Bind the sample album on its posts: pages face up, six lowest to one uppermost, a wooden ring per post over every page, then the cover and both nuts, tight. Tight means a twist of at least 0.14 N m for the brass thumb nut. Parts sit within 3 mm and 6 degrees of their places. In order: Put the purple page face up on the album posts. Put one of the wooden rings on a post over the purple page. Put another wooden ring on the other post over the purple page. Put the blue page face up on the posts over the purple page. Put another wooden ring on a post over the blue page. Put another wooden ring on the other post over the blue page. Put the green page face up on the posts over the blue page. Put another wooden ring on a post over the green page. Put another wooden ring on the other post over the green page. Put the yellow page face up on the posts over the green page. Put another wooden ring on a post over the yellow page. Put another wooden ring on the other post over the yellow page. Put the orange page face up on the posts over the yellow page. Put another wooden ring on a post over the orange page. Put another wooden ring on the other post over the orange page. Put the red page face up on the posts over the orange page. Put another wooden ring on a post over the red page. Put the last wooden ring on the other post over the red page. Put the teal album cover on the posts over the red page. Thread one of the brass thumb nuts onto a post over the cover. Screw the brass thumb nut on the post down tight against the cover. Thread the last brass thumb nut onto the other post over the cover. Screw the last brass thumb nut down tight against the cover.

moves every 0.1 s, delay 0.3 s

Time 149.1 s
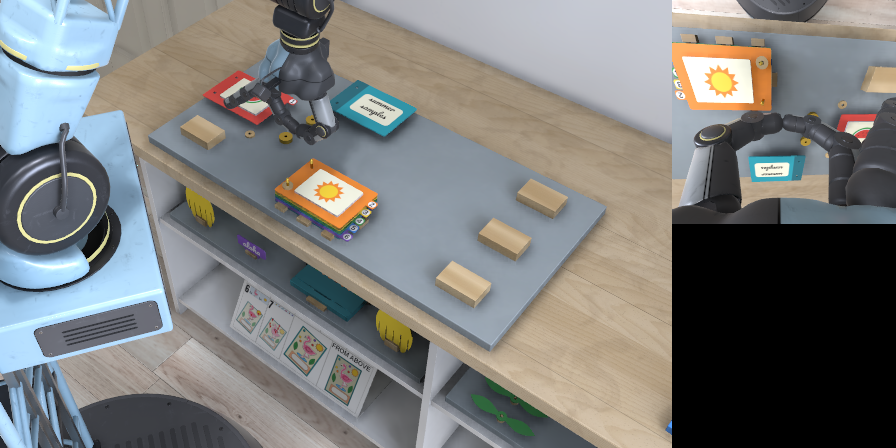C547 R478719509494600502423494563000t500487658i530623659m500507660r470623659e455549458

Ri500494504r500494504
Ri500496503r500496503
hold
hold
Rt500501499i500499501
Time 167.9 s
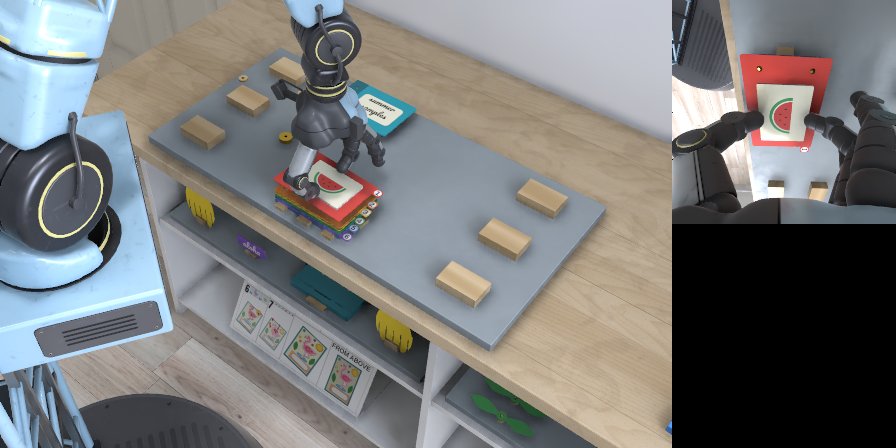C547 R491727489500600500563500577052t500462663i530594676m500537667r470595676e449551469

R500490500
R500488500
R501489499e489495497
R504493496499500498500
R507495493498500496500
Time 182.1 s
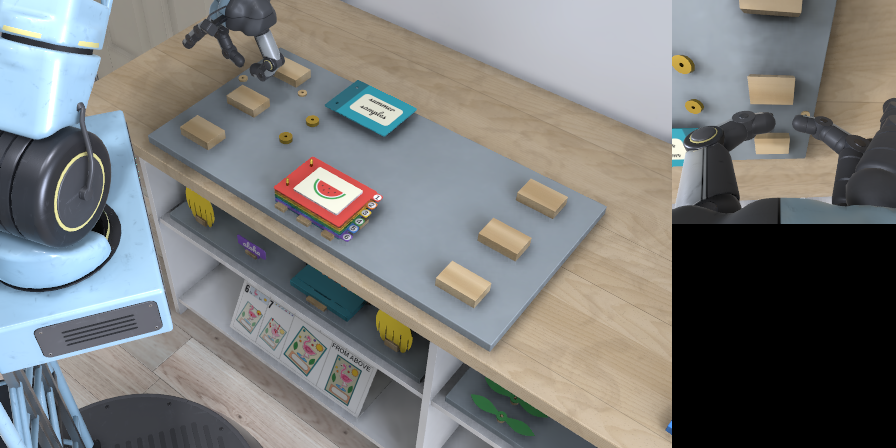C547 R452725564495600503423494564020t500477658i530624657m500521660r470625657e438564494

R499518504
R500510500
hold
hold
hold
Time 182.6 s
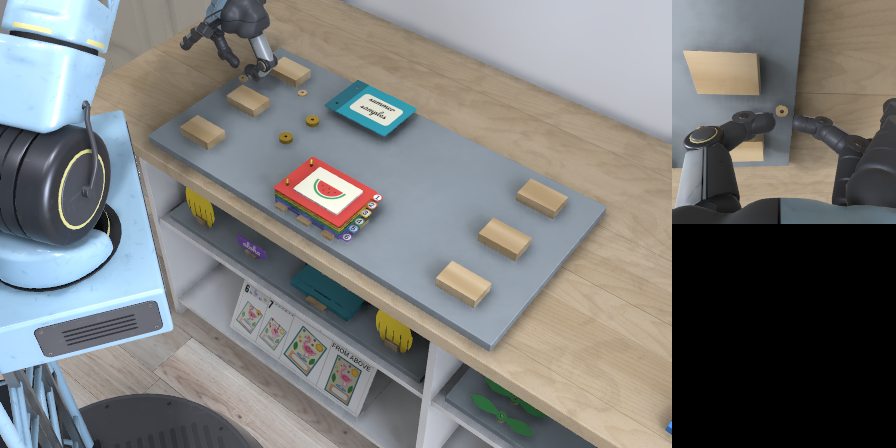C547 R448736576495600504423494564020t500477658i530624657m500521660r470625657e438574505

R500503500
R500506499t500502500m500499500
R500506499t500505500m500495500
R500505499t500505500
R500503500t500504500m500495500
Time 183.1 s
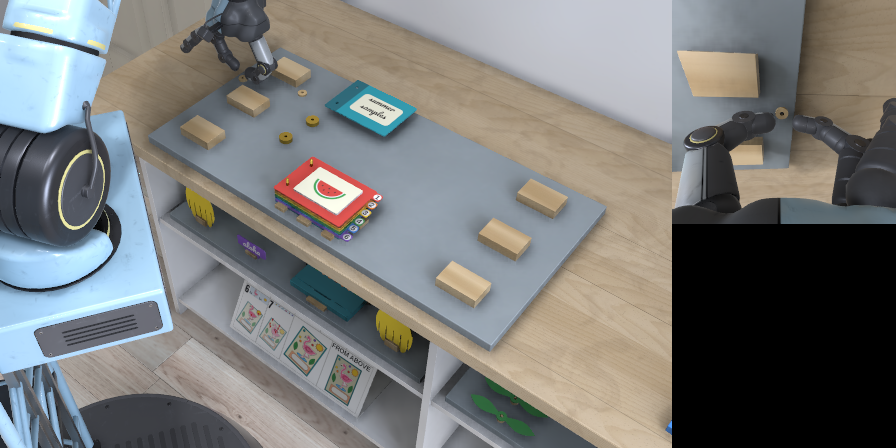C547 R448737575495600504423494563020t500477658i530624657m500521660r470625657e438574505

R500502500t500504500m500495500
Rm500495500
Rt500499500m500499500
Rt500500498i500497503m500496497r500497503
Rt500501498i500494505m500495497r500493506
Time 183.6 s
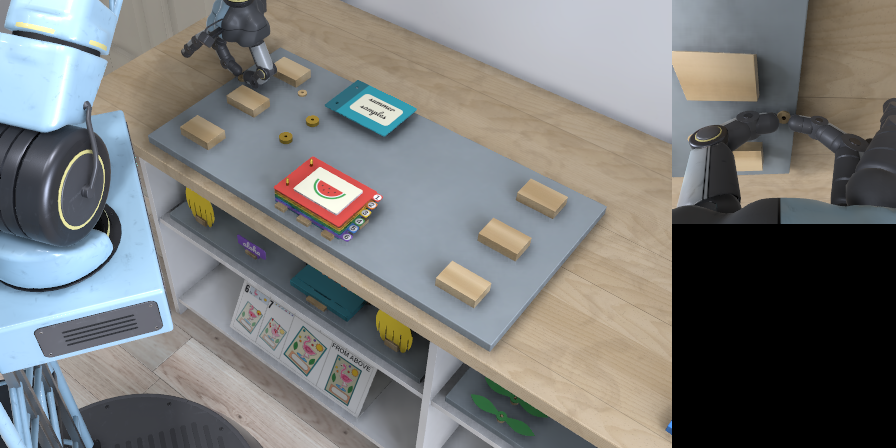C547 R448739575495600504423494564010t500482658i530624657m500515660r470625657e438576506

Rt500503498i500493506m500494497
R500496499i500492506m500495498r500492506
R500490499i500492506r500492506
R500481498i500492506r500492506e494488491
R501472496i500492505r500492505
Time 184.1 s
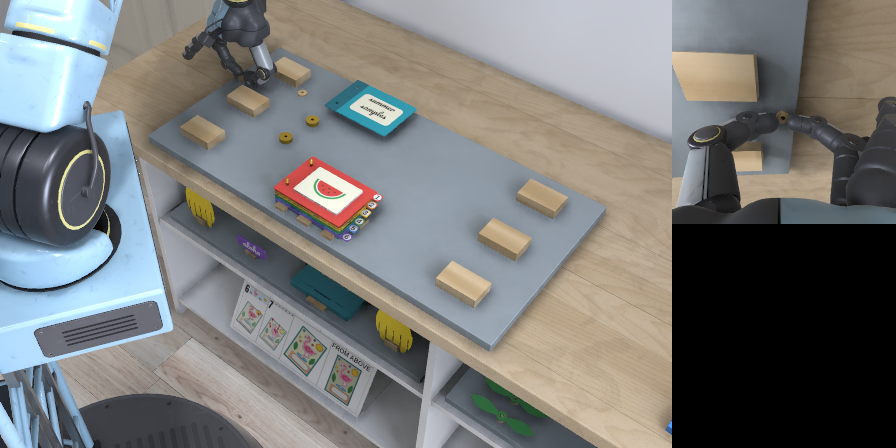C547 R448739575495600504423494563010t500481658i530620661m500514660r470619662e438576506

R504465487i500492505r500492505
R508462475i500492505r500494504
R512467463i500493504r500493504
R515477453
R517489447i500496502r500497501
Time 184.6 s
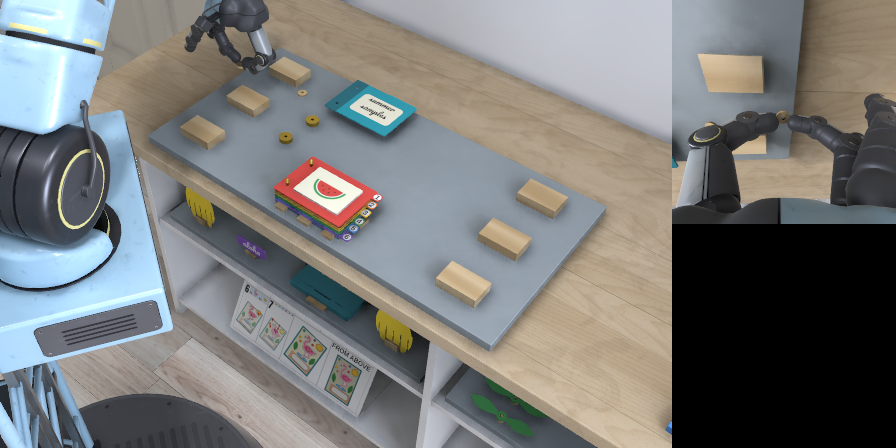C547 R449729573495600504423494563010t500481658i530608669m500514660r470608670e436568500

R518496445r500498501e507482470
R517499444e507484472
R517500444e508486472
R517500444e510487472
R518500444e509488472
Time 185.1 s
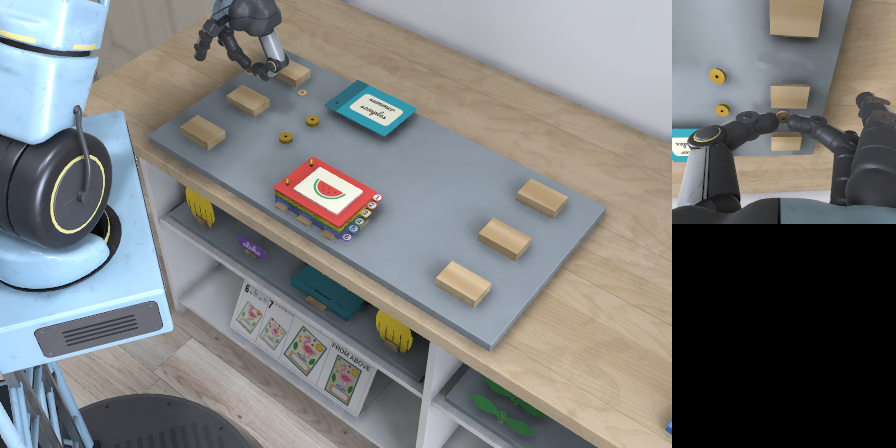C547 R457718550495600505423493563010t500481658i530600673m500514660r470601673e439555482

R518500444
R517500444
R516500447
R515501451
R513503457
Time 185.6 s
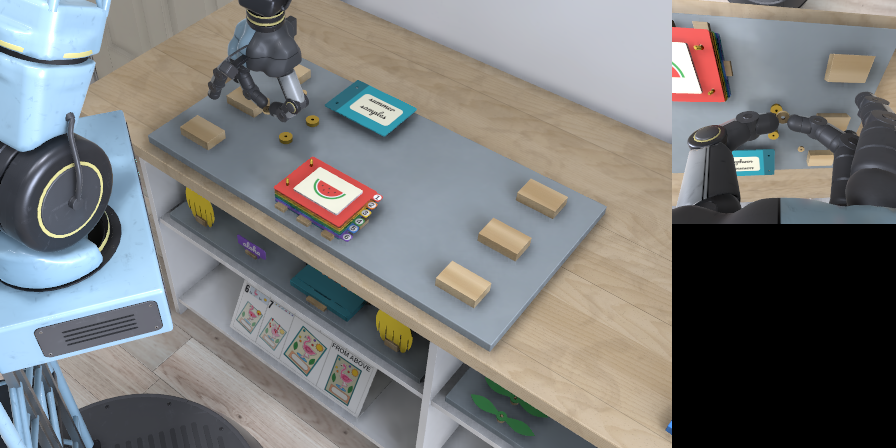C547 R466718521495600505423493563010t500481658i530600674m500514660r470600674e445548467

R512505464
R508507475
R504510486
R502508494
hold
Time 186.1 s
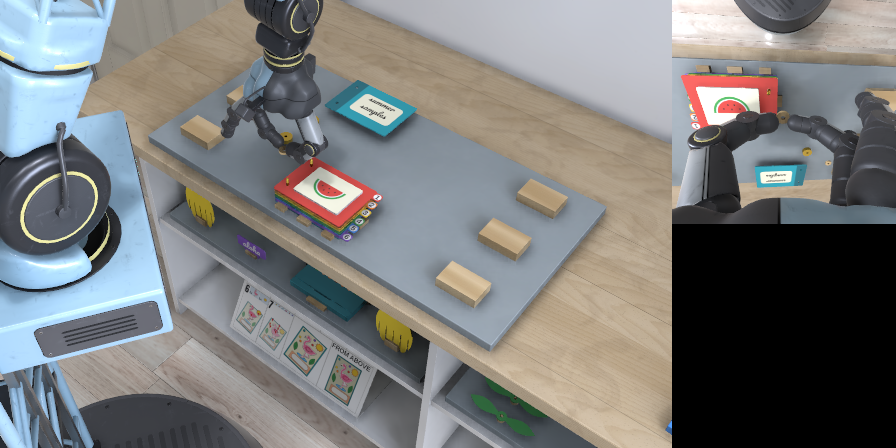C547 R474720498495600505423493563010t500481658i530600674m500514660r470600674e450545454

hold
hold
R498504498
R497507495
R497509496
